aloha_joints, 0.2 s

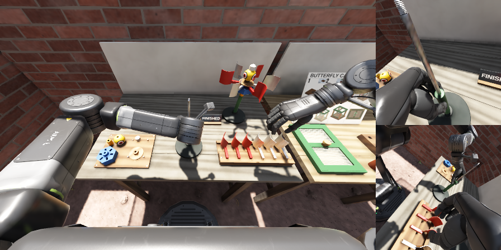R joints 69 81 -58 106 123 -85 -63, 345 -337 253, 0 0 -100, 1 100 0, 34, tips 15 22 124, 21 72 125, 4 71 125, -12 72 122, -28 74 109. L joints 81 16 -96 116 39 -105 149, 425 -4 155, 27 -29 -92, -73 -69 0, 18, tips 15 -30 125, 22 -64 126, 4 -62 126, -13 -60 122, -27 -63 109. Torso joints 375. Base. Head 0 50. Camera 70 -3 612, 64 0 -77, 0 -100 0
[1.414, 0.273, -1.680, 2.032, 0.688, -1.832, 2.604, 0.18, 0.015, -0.030, 0.125, 0.022, -0.064, 0.126, 0.004, -0.062, 0.126, -0.013, -0.060, 0.122, -0.027, -0.063, 0.109, 1.205, 1.408, -1.020, 1.852, 2.141, -1.479, -1.097, 0.36, 0.015, 0.022, 0.124, 0.021, 0.072, 0.125, 0.004, 0.071, 0.125, -0.012, 0.072, 0.122, -0.028, 0.074, 0.109, 0.375, 0.000, 0.000, 0.000, 0.000, 0.871]

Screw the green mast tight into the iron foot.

[1.434, 0.348, -1.701, 2.082, 0.652, -1.691, 2.468, 0.15, 0.015, -0.032, 0.124, 0.021, -0.061, 0.125, 0.004, -0.058, 0.125, -0.013, -0.056, 0.122, -0.027, -0.059, 0.109, 1.205, 1.408, -1.020, 1.852, 2.141, -1.479, -1.097, 0.36, 0.015, 0.022, 0.124, 0.021, 0.071, 0.126, 0.004, 0.071, 0.125, -0.012, 0.073, 0.122, -0.027, 0.074, 0.109, 0.375, 0.000, 0.000, 0.000, 0.000, 0.870]
